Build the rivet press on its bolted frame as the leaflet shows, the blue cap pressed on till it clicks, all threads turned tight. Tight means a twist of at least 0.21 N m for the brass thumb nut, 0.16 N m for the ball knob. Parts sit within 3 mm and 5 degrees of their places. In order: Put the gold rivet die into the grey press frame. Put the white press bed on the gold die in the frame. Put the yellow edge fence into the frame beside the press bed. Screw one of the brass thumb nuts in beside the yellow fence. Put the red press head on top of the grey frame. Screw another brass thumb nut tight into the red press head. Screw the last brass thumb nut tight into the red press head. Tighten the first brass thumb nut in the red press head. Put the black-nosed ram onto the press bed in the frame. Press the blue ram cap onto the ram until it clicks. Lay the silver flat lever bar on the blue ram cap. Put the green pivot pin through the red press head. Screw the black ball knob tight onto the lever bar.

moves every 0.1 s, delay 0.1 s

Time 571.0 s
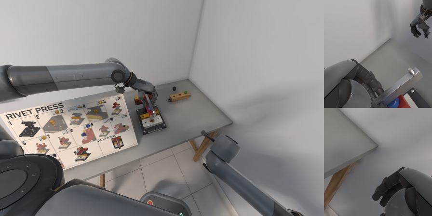C547 R575640306500600503586498551034t517522623i526572625m506572624r487540567e607607220 L483597349505600499405504469013t518467622i525437624m506437624r486457557e390536288 E514546

Lt500502500r500501502
Lt500503501i500499500m500499500r500502506
Lt499504501m500499501r500503507
Lm500498501r500502506
Lr500500504
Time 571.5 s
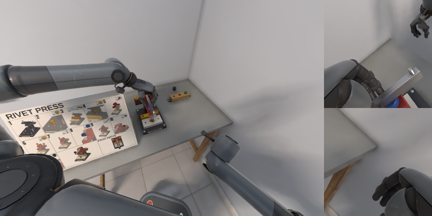C547 R575640306500600503586498551034t517522623i526572625m506572624r487540567e607607220 L483597349505600499405504469016t517469623i525436624m506436624r487459562e390536288 E514546

R501499500 L500499500i500499500r500500503
R505497502 L500496500
R510495505 L500493500
R516492508 L500492500
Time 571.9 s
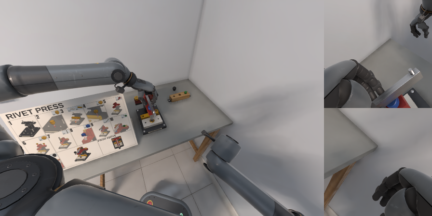C547 R576640306500600503586498551034t517522623i526572625m506572624r487540567e607606220 L483597349505600499405504469019t517471623i525435624m506435625r487460566e390536288 E514546

R521489510 L500491500
R525487513 L500488500
R529484515 L501485502
R530484514 L503483510e505495506
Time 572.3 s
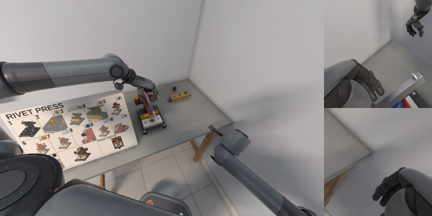C547 R585636311500600503586499551034t517522623i526572625m506572624r487540567e610604220 L483593349505600499405504469019t517471623i525435624m506435625r487460566e390535288 E514546

R527485513 L505484519
R523488512 L507489527
R518491509e507492503 L508494531
R510495505 L508496528
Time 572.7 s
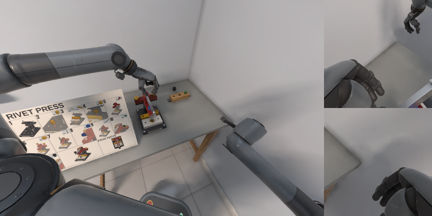C547 R597629317500600503586499551034t517522623i526572625m506572624r487540567e614599222 L485586359505600498405504469019t517471623i525435624m506435625r487460566e395535295 E514546

L506496521
L503497511
L501499503
hold
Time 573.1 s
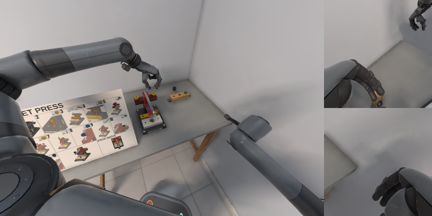C547 R599628318500600503586498551034t517522623i526572625m506572624r487540567e614598222 L487585366504600498405504469019t517471623i525435624m506435625r487460566e398537299 E514546

R500500500
hold
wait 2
R499500500
hold
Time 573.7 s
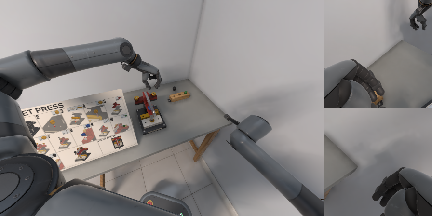C547 R599628318500600503586498551034t517522623i526572625m506572624r487540567e614598222 L487585366504600499405504469019t517471623i525435624m506435625r487460566e398537299 E514546

hold
hold
B501500504
B503500515
B507500531
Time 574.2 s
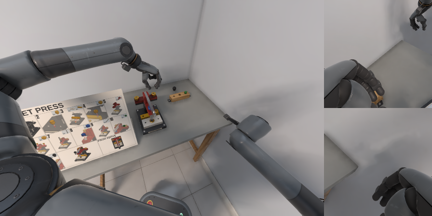C547 R599628318500600503586498551034t517522623i526572625m506572624r487540567e614598223 L487585366504600499405504469019t517471623i525435624m506435625r487460566e398537300 E514546

R499500502 L498501501 B511500548
L497501502 B514501560
R498500502 B515501568
L498500500 B515501570
